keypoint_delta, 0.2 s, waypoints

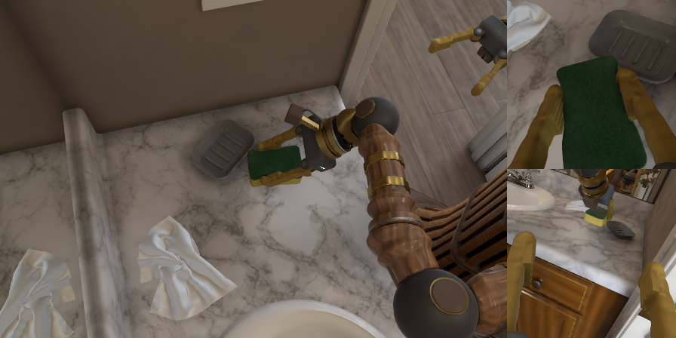R 396 700 538, -83 8 -55, -55 1 84, 100. L 49 763 364, -75 66 -5, -9 -3 100, 48. Camera 841, 3 91 42, 100 -3 0

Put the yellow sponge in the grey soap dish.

R500500500500500500500501500 L472500530491497459516499474
